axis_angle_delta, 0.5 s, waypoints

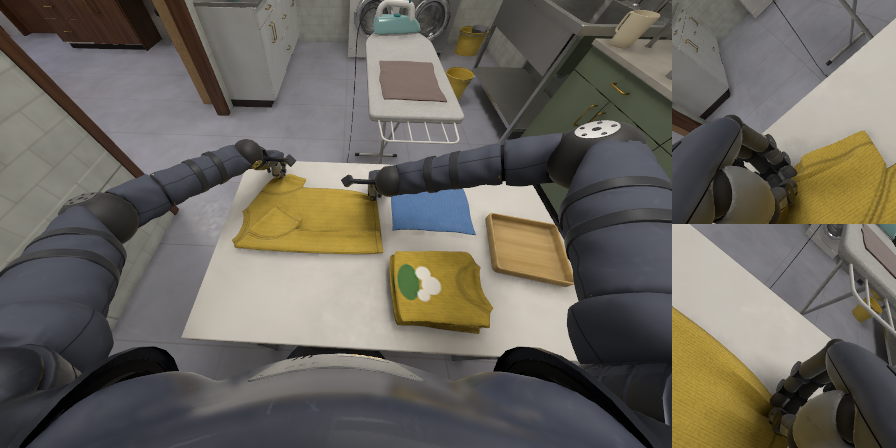R 600 -119 15, 4 0 -100, 100 -5 4, 0, tips 16 44 122, 20 58 125, 4 56 124, -12 52 122, -28 54 109. L 688 195 16, 4 0 -100, -99 14 -4, 0, tips 17 -48 120, 21 -61 125, 4 -57 124, -13 -56 122, -28 -58 110. Base. Head 0 57. Camera 120 0 591, 54 0 -84, 0 -100 0

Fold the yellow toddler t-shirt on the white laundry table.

right position: -0.2 0.0 0.9; rotation: -0.02 -1.00 0.01 1.9; thumb: 0.3 2.2 -1.1; index: 0.0 -1.7 -0.7; middle: 0.0 -0.7 -0.3; ring: 0.0 -0.1 0.0; little: 0.0 -0.1 0.0
left position: -0.2 0.0 1.3; rotation: -0.01 -1.00 0.00 2.3; thumb: 0.1 -1.7 -0.8; index: 0.0 1.4 -0.5; middle: 0.1 0.7 -0.3; ring: 0.0 0.2 0.0; little: 0.0 0.2 0.0
base: 0.0 0.0 0.0
head: -0.1 0.0
